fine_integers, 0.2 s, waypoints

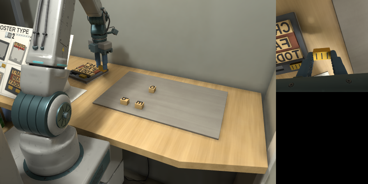R 552 71 87, 0 -1 -100, -41 -91 1, 35. Base. Camera -306 -354 503, 83 24 -51, 28 -96 2
55204,7131,8660,30611,-6613,17,3516,0,0,0

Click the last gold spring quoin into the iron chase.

55541,13638,8143,30857,-5667,7,2727,0,-7,1
